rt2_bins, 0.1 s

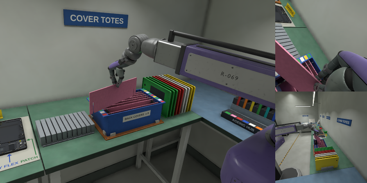R 689 183 229, 4 -11 -99, 95 32 0, 0, tips 15 41 122, 23 54 121, 6 54 123, -8 29 64, -17 31 57. Base. Camera -21 591 539, 74 -55 -38, -57 -82 9

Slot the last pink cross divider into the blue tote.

0 124 110 128 128 127 111 255 128 128 128 128 128 128 128 128 128 128 128 128 128 128 128 128 128 128
